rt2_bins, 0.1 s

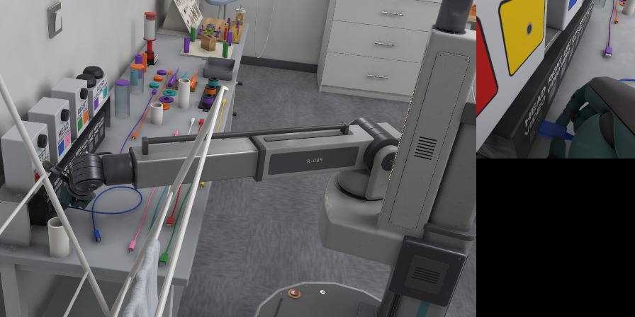R 775 406 30, 44 21 -87, 22 -97 -12, 0, tips 14 38 103, 19 62 103, 7 32 70, -8 28 65, -17 31 56. Base. Camera 61 1417 874, 22 -85 -48, -95 -30 10

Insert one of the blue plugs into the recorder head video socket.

0 129 129 127 128 128 128 253 128 128 128 128 128 128 128 128 128 128 128 128 128 128 128 128 128 128
